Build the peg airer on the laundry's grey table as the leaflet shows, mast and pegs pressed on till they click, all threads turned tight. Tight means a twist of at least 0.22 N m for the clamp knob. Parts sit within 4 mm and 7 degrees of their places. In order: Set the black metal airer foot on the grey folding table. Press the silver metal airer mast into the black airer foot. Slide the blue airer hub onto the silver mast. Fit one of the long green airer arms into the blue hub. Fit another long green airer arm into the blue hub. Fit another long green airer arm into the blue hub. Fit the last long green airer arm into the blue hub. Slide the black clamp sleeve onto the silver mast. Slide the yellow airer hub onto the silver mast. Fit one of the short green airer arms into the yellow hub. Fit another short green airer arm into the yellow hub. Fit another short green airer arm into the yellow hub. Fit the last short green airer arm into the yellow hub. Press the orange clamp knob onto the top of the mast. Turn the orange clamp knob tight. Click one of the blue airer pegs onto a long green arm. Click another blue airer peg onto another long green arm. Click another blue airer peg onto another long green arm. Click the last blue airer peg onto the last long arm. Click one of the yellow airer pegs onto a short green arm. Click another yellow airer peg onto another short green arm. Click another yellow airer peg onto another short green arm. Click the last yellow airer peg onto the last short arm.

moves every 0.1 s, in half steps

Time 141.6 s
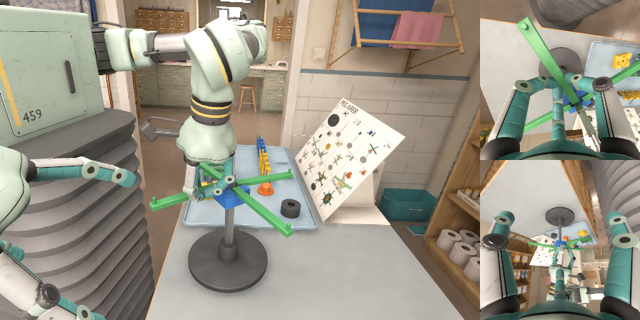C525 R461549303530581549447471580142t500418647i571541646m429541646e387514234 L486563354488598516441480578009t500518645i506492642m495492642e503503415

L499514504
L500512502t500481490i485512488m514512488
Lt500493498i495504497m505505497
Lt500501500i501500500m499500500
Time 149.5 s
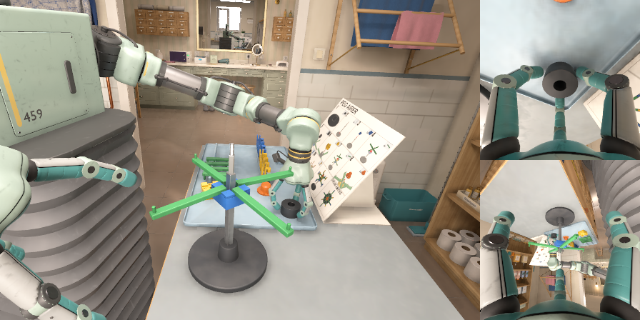C525 R461549303530582549447471580142t500418647i571541646m429541646e387514234 L543608411500600500549500587059t500537646i532481646m467481646e493545461

Lt500495500i496502500m504502500
Lt500495500i496502500m504502500
Lt500495500i496502500m504502500
Lt500499500i499501500m501501500
Lt500495498i493505498m507504498
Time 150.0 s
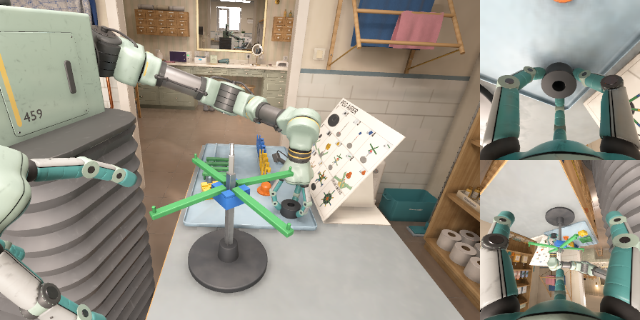C525 R461549303530582549447471580142t500418647i571541646m429541646e387514234 L543608411500600500549500587051t500532647i529483647m471483647e493545461

Lt500490496i487508495m513508495
Lt500487495i483510493m517510493
hold
Lm515509494
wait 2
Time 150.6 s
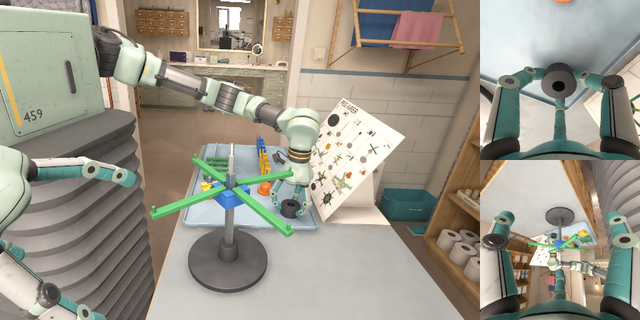C525 R461549303530582549447471580142t500418647i571541646m429541646e387514234 L543608411500600500549500587047t500530646i528484646m472484646e493545461

L498476502
L498450500
L496412497
L491384494
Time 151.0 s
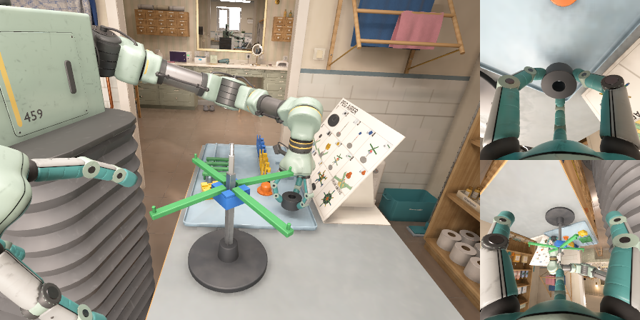C525 R461549303530582549447471580142t500418647i571541646m429541646e387514234 L542602410500600500549500587047t500530646i528483646m472484646e494541462

L482362487
L474352475
L463350465500498500500i484510494m516508495
L457354456
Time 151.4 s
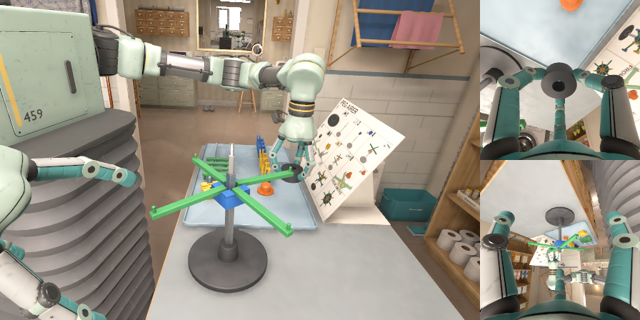C525 R461549303530582549447471580142t500418647i571541646m429541646e387514234 L538574406500600500549500587047t500530646i528484646m472484646e497527463

L446362446500496502500
L438370438500496502500
L429378429500494502500e516420456
L424386424e515422448
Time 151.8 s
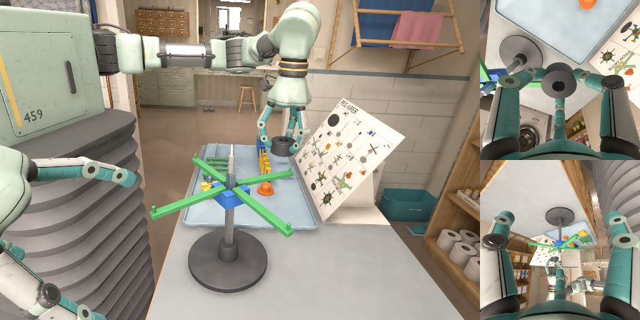C525 R461549303530582549447471580142t500418647i571541646m429541646e387514234 L529554396500600500547500588047t500530646i528484646m472484646e500513458

L417396417500494502500e513422439
L414404412500494502500
L409418407500494502500
L407434407498494502500
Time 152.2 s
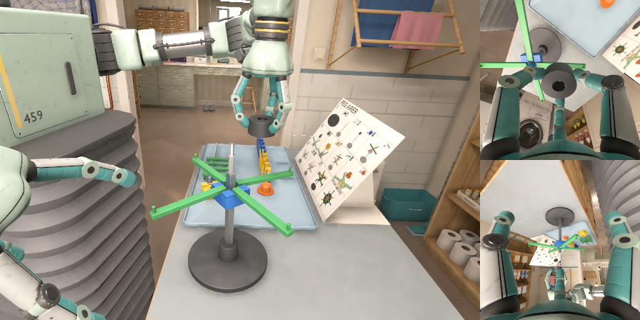C525 R461549303530582549447471580142t500418647i571541646m429541646e387514234 L514538381499600500544500590047t500530646i528484646m472484646e502501447

L413458414498494500500
L427480428498494500500e505484426
L449504453e504500452
L470518474
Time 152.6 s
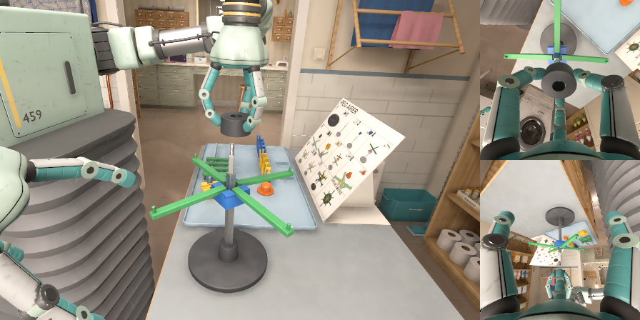C525 R461549303530581549447471580142t500418647i571541646m429541646e387514234 L500533367500600499540501591047t500530646i528484646m472484646e503497434

L487520492
hold
hold
hold
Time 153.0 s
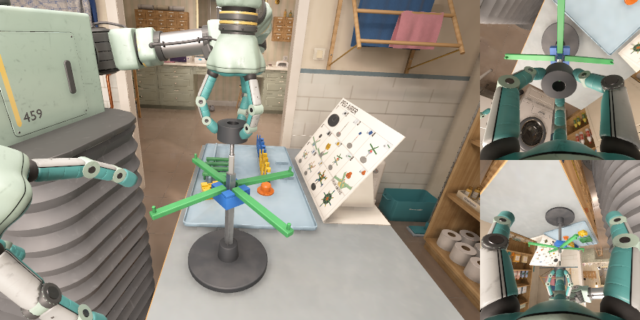C525 R461549303530582549447471580142t500418647i571541646m429541646e387514234 L500536366499600499540501592047t500530646i528484646m472484646e503499433

hold
L498516502
L497538504
L497560506
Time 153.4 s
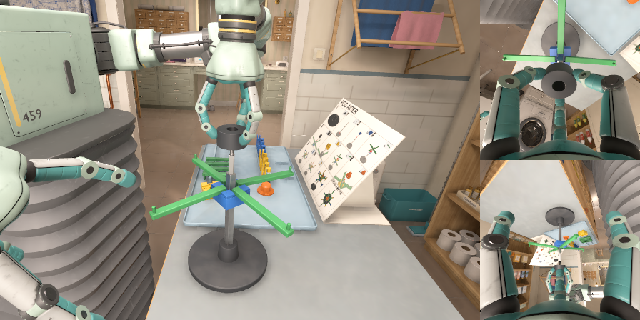C525 R461549303530581549447471580142t500418647i571541646m429541646e387514234 L500538366500600499540501591047t500530646i528484646m472484646e504502433

L499572506
L499570504498500500500
L497560504
L495540503
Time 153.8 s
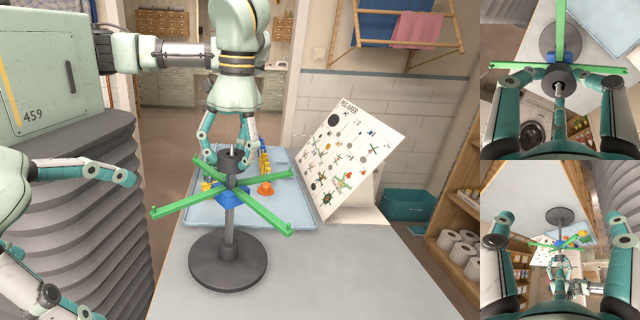C525 R461549303530582549447471580142t500418647i571541646m429541646e387514234 L500552366499600498540502591047t500530646i528484646m472484646e504511434

L497524504
L498510502
hold
hold
hold
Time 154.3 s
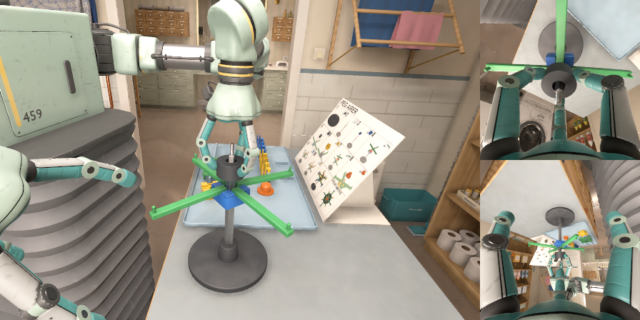C525 R461549303530582549447471580142t500418647i571541646m429541646e387514234 L499554366499600498540502592047t500530646i528484646m472484646e504514435

L499512504
L497526504m516507494
L497532504
L498526502t500491498i487507496m512506496
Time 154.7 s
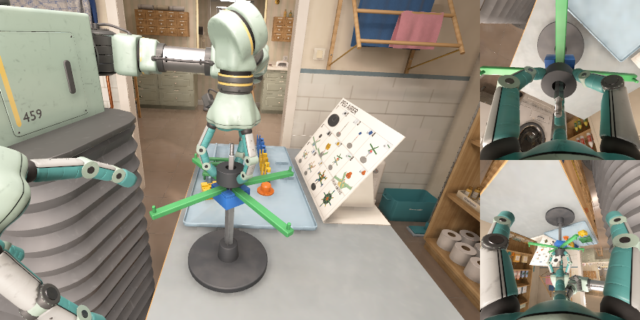C525 R461549303530582549447471580142t500418647i571541646m429541646e387514234 L499558366499600498540502591047t500530646i528484646m473483646e504516435

Lt500497499i495502499m504502499
Lt500501500i500499500m499500500
Lt500502500i502499500m498499500
Lt500503500i503499500m497499500
Lt500504500i503498500m497498500
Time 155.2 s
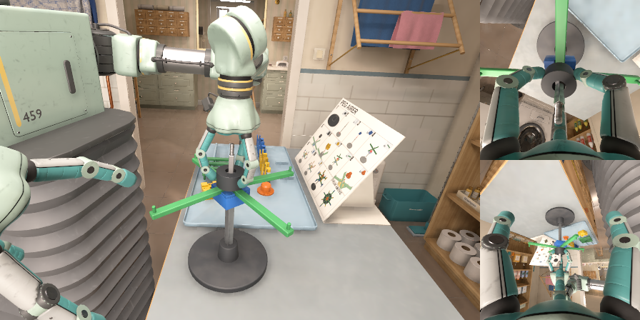C525 R461549303530581549447471580142t500418647i571541646m429541646e387514234 L499560366499600498540502591052t500533646i530482646m470483646e504518435

Lt500506500i504498500m496498500
hold
L497498504
hold
Lt500501500
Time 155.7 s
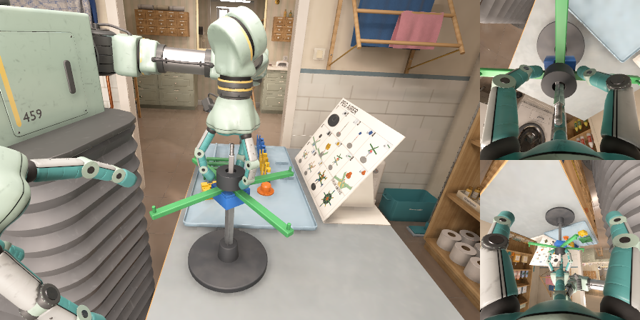C525 R461549303530582549447471580142t500418647i571541646m429541646e387514234 L499560366499600498540502591062t500539646i534480646m466481646e504518435

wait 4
L499498504
hold
hold
L497474504
L497446504
L498408502
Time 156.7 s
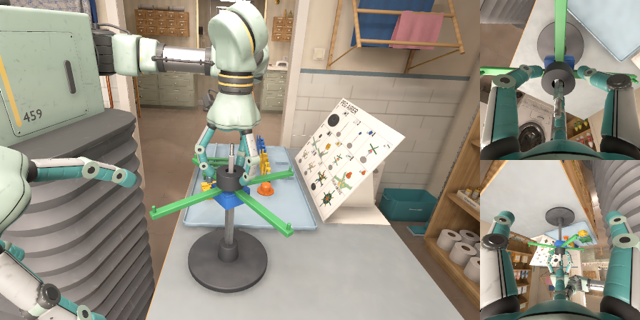C525 R461549303530582549447471580142t500418647i571541646m429541646e387514234 L500556366499600498540502592063t500539646i534480646m466481646e504515435

L497386504
L496384511502504500500
L492402525502510500500t500505500i504498500m496497500
L484444556500520500500t500508500i507496500m493496500
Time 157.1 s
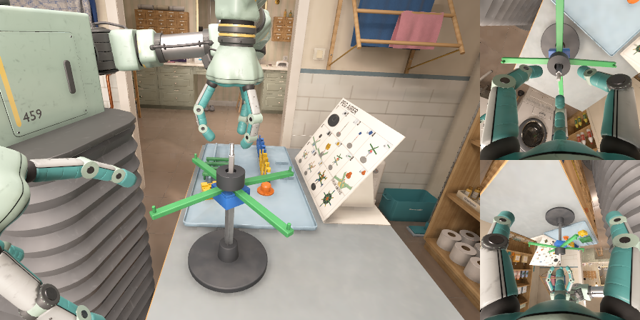C525 R461549303530581549447471580142t500418647i571541646m429541646e387514234 L499538367499600499542501591064t500540646i535480646m466480646e504501435

L479484588500530500500i506496500
L474528617500540500500
L469560631502546500500
L466584634502548500500e469564629
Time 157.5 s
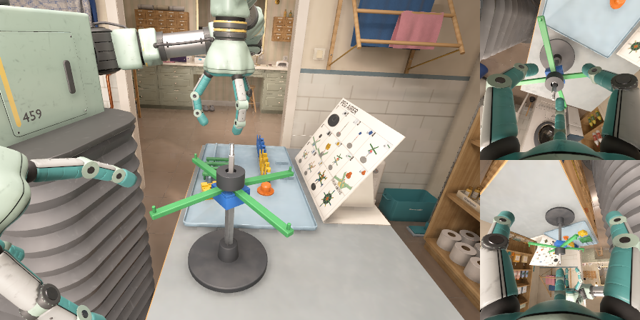C525 R461549303530581550447471580142t500418647i571541646m429541646e387514234 L496538382500600499558501582077t500547646i540477646m460477646e501502452

L467596630502548500500
L468604624500546500500
L469608618500544500500
L470614613502540500500
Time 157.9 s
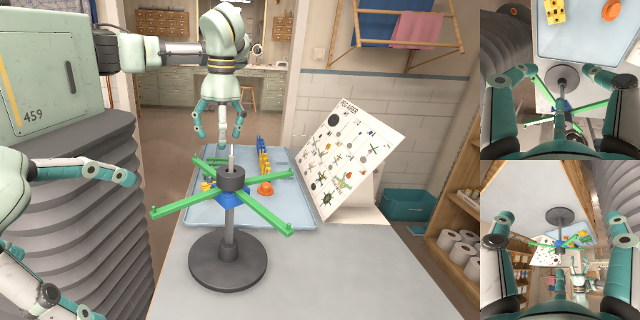C525 R461549303530581549447471580142t500418647i571541646m429541646e387514234 L491558407500600499581501559078t500547646i540476646m460477646e493514476

L473620609502538498500
L474626601502536498500
L476630593500532500500
L479626575500526500500
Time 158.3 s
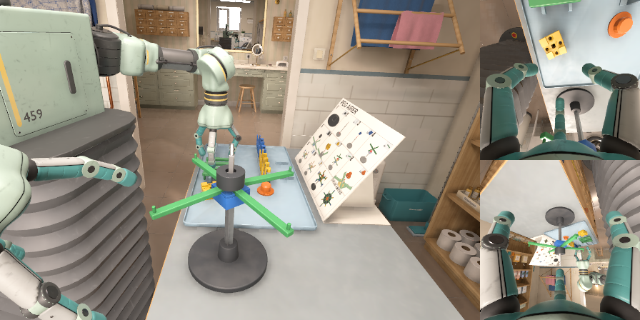C525 R461549303530582549447471580142t500418647i571541646m429541646e387514234 L487580425500600500592500540078t500547646i540476646m460477646e478524494

L484616556500520500500
L490592535500512498500
L495566517500506498500
L497536506
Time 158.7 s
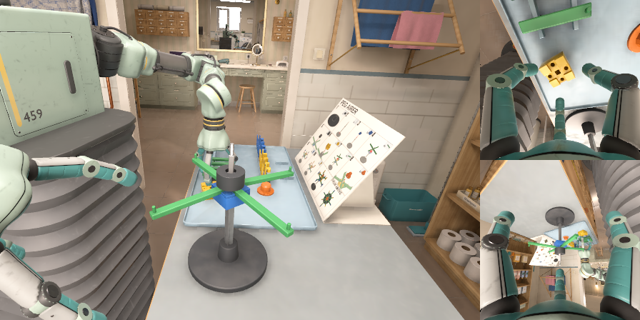C525 R461549303530582549447471580142t500418647i571541646m429541646e387514234 L485598432500600500595500531078t500547646i540476646m460477646e470530500

hold
hold
hold
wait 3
L500498498
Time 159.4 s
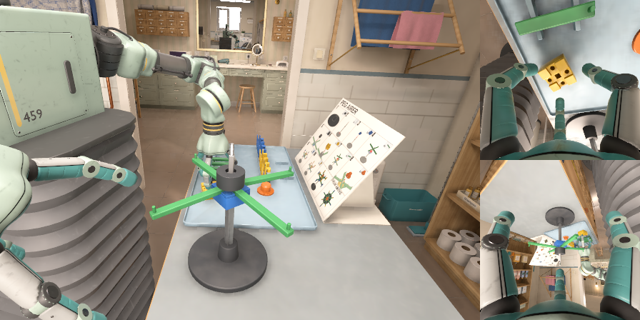C525 R461549303530582549447471580142t500418647i571541646m429541646e387514234 L485600432500600500595500531078t500547646i540476646m460477646e470531500

hold
hold
hold
L496508499
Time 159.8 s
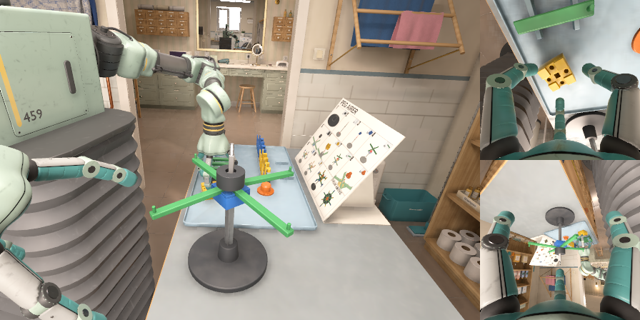C525 R461549303530582549447471580142t500418647i571541646m429541646e387514234 L485600432500600500595500531078t500547646i540476646m460477646e470531500

L496520499
L496530499
L498534500
L498532502
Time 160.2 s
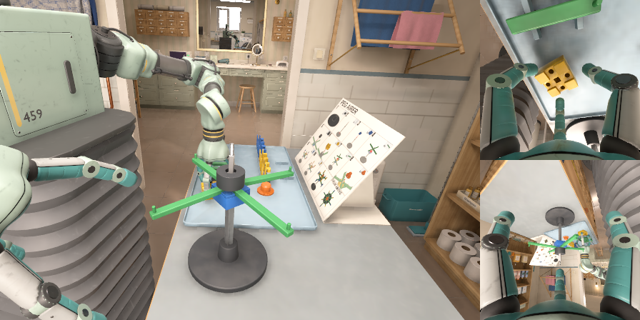C525 R461549303530582549447471580142t500418647i571541646m429541646e387514234 L485605432500600500595500531078t500547646i540476646m460477646e470533499

L498528502
L498518502
hold
hold
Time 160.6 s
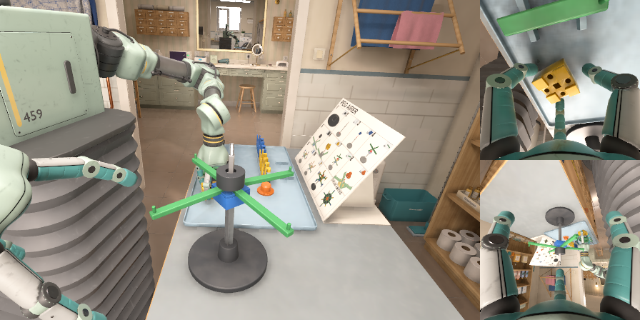C525 R461549303530582549447471580142t500418647i571541646m429541646e387514234 L485609432500600500595500531078t500547646i540476646m460477646e470535499

Lt500496500i496502500m504502500
Lt500495500i496503500
Li496503500m504503500
Lt500495500i496503500m504503500
Lt500496500i496502500m504502500
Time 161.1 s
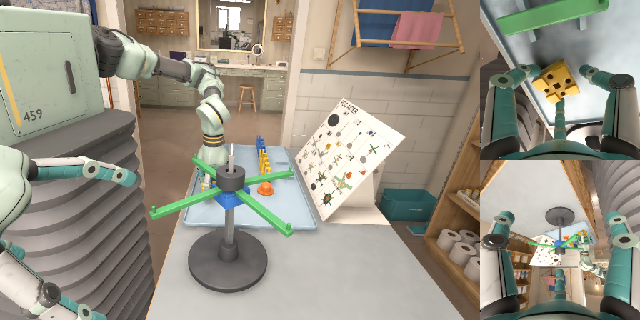C525 R461549303530582549447471580142t500418647i571541646m429541646e387514234 L485609432500600500595500531068t500542646i536479647m464479646e470535499

Lt500496500i496502500m504502500
Lt500496500i499500500m501500500
Lt500496500m500499500
Lt500496500
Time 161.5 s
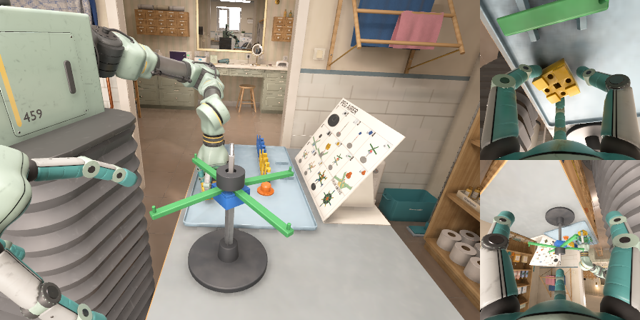C525 R461549303530582549447471580142t500418647i571541646m429541646e387514234 L485609432500600500595500531063t500537646i535480647m465480646e470535499

Lt500496500
Lt500496500
Lt500496500
Lt500496500
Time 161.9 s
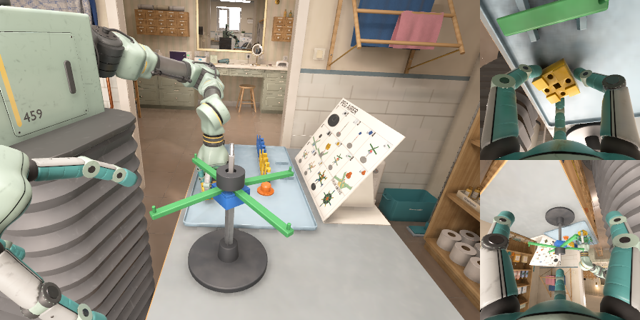C525 R461549303530582549447471580142t500418647i571541646m429541646e387514234 L485609432500600500595500531060t500532646i535480647m465480646e470535499

Lt500496500
Lt500496500
Lt500496500
Lt500498499i496503499m504503499
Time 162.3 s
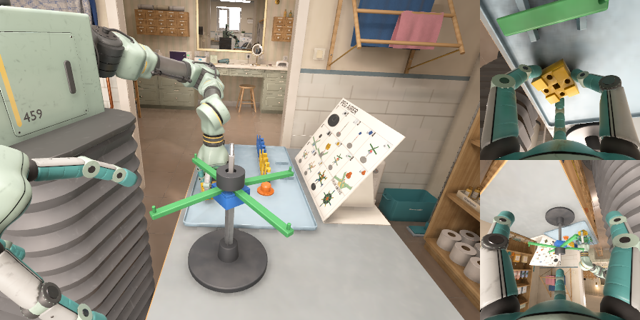C525 R461549303530582549447471580142t500418647i571541646m429541646e387514234 L485609432500600500595500531057t500528646i535480647m465479646e470535499

Lt500493497i488507497m512508497
Lt500488495i480511494m520512494
Lt500486495i480511494m520511494
Lt500487495
Lm520509494
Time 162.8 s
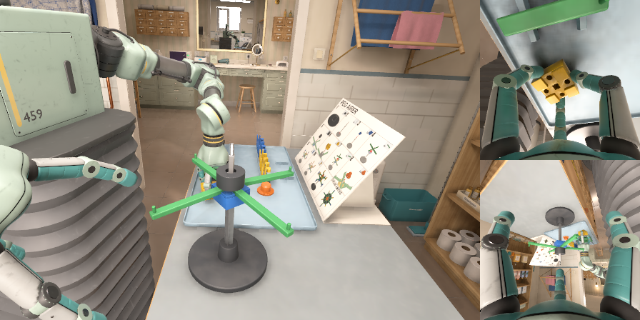C525 R461549303530582549447471580142t500418647i571541646m429541646e387514234 L485609432500600500595500531052t500526645i533482646m466482646e470535499

hold
hold
L498474502
L498448500i480509494
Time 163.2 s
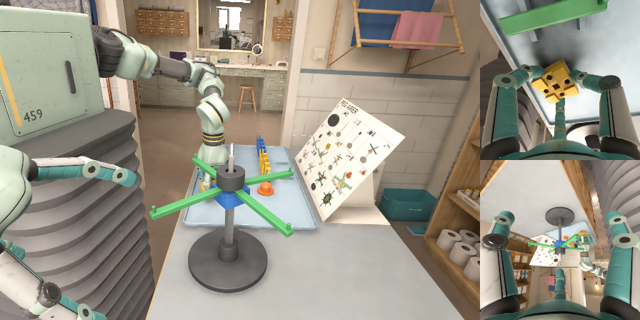C525 R461549303530582549447471580142t500418647i571541646m429541646e387514234 L485608432500600500595500531052t500526645i533482646m467481646e470535499

L498408500
L499378496
L503354484500504500500e528432489
L506348467500508502500
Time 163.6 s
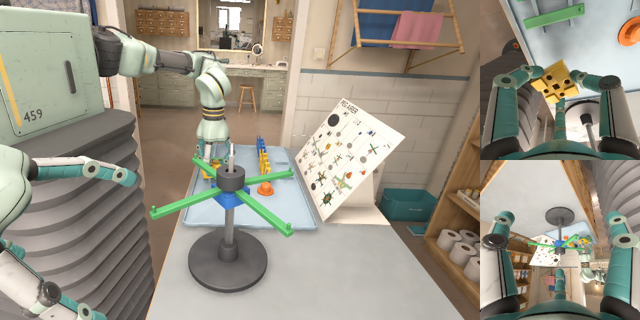C525 R461549303530582549447471580142t500418647i571541646m429541646e387514234 L485586430501600500595499530052t500526645i533482646m467481646e471527500

L512350445500512502500
L517358428500516502500
L522366410500518500500
L524376399500520500500
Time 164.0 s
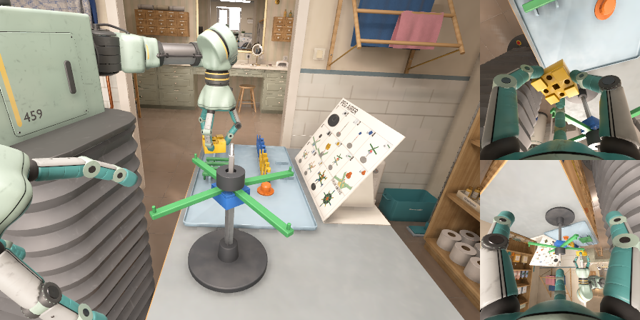C525 R461549303530582549447471580142t500418647i571541646m429541646e387514234 L489562417500600500598500521052t500526645i533482646m467481646e484515489

L526384387500522500500
L527394381500524502500
L528402375500526500500
L529412369500528500500t500489496i479508494m520508494
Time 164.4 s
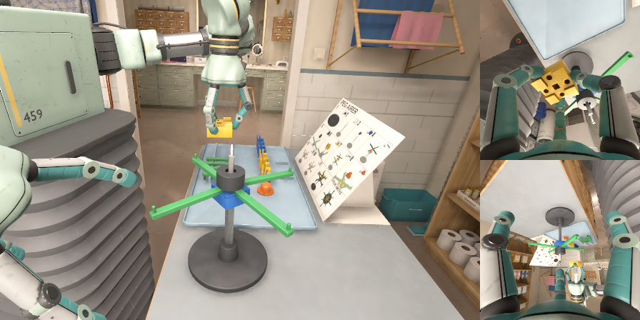C525 R461549303530582549447471580142t500418647i571541646m429541646e387514234 L493546399500600500600500509052t500526645i533482646m467481646e496502467

L532422365500528500500
L532434365498528500500
L529454377498526500500
L524476397498522500500
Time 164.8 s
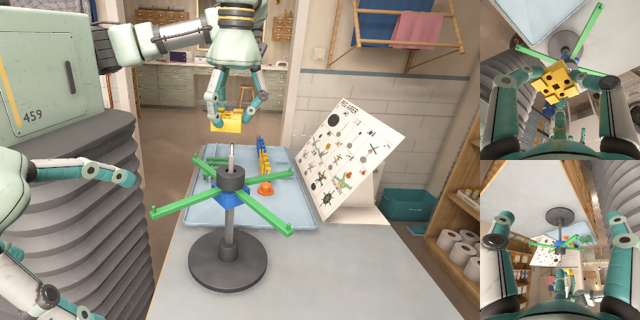C525 R461549303530582549447471580142t500418647i571541646m429541646e387514234 L499533372499600500599501490052t500526645i533481646m467481646e501491443

L516500432498514500500
L508516463498508500500
L504516487
L500508498
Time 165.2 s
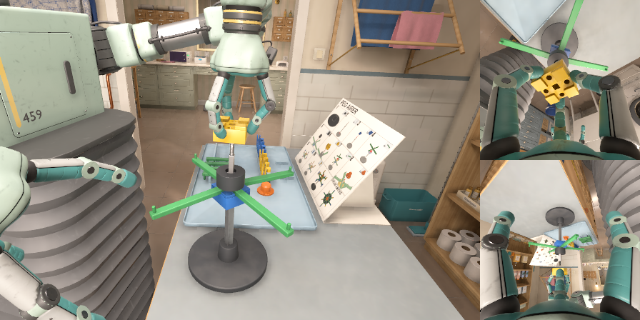C525 R461549303530582549447471580142t500418647i571541646m429541646e387514234 L501535365499600500599501485052t500526645i533481646m467481646e502491434

hold
hold
hold
Li479508493m521508494
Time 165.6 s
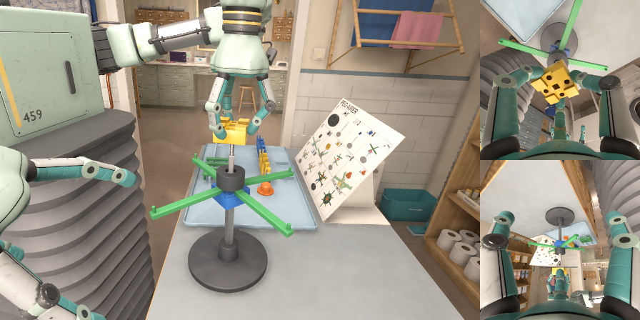C525 R461549303530581549447471580142t500418647i571541646m429541646e387514234 L501536365499600500599501485052t500526645i533481646m467481646e502491434

L497498504
L497498506
hold
L497498506
hold
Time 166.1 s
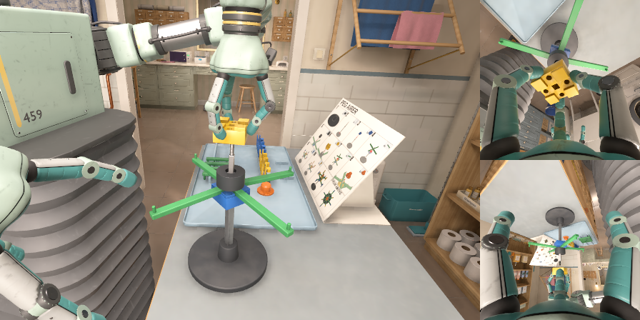C525 R461549303530582549447471580142t500418647i571541646m429541646e387514234 L501536365499600500599501485052t500526645i533481646m467481646e502491434

hold
hold
L500508502
L500520502m522507493
L499530504
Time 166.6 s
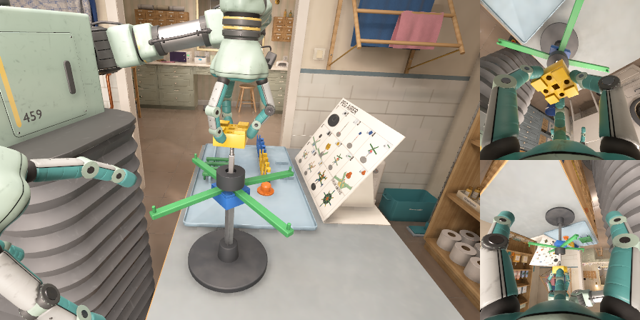C525 R461549303530581549447471580142t500418647i571541646m429541646e387514234 L501537365499600500599501485052t500526645i533481646m467481646e502493435

L499532504
L499528504
L499524504502500500500
L499518504
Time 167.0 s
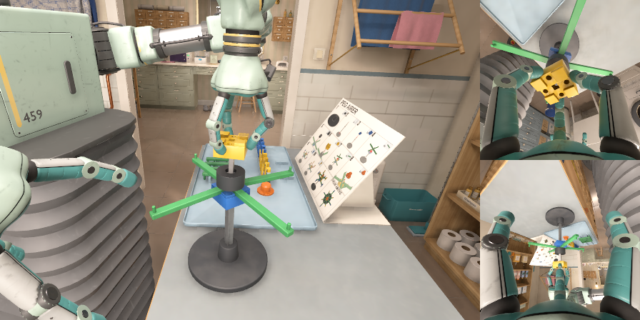C525 R461549303530582549447471580142t500418647i571541646m429541646e387514234 L501543366499600500599501485052t500525645i533481646m467480646e503496435

L498512502
L498506502
hold
Lt500491497i478507493
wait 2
